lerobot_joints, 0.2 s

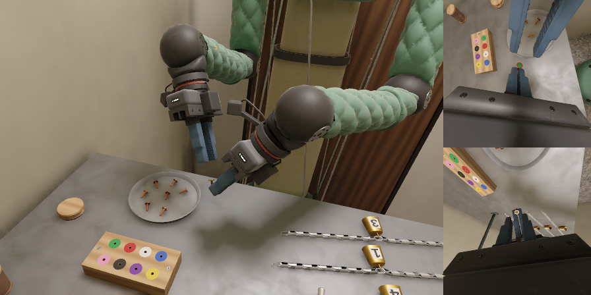R joints -7 -1 9 121 -154 85 103, 614 -241 151, 50 36 -79, -85 38 -36, 21. L joints 15 0 -38 94 34 -78 99, 649 -210 107, 8 -59 -80, -84 39 -38, 3. Torso joints 943. Camera 1045 -149 479, -81 -12 -57, -19 98 5
{"right_j1.pos": -7.2, "right_j2.pos": -0.8, "right_j3.pos": 9.1, "right_j4.pos": 121.1, "right_j5.pos": -154.2, "right_j6.pos": 85.3, "right_j7.pos": 103.5, "right_grip.pos": 19, "left_j1.pos": 15.4, "left_j2.pos": 0.0, "left_j3.pos": -37.6, "left_j4.pos": 93.5, "left_j5.pos": 34.1, "left_j6.pos": -77.7, "left_j7.pos": 98.7, "left_grip.pos": 3, "t1.pos": 942.8}

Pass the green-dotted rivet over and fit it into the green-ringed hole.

{"right_j1.pos": -7.0, "right_j2.pos": -0.9, "right_j3.pos": 9.0, "right_j4.pos": 120.9, "right_j5.pos": -154.3, "right_j6.pos": 85.1, "right_j7.pos": 103.5, "right_grip.pos": 19, "left_j1.pos": 15.3, "left_j2.pos": -0.1, "left_j3.pos": -37.4, "left_j4.pos": 93.6, "left_j5.pos": 34.2, "left_j6.pos": -77.9, "left_j7.pos": 99.2, "left_grip.pos": 0, "t1.pos": 942.8}
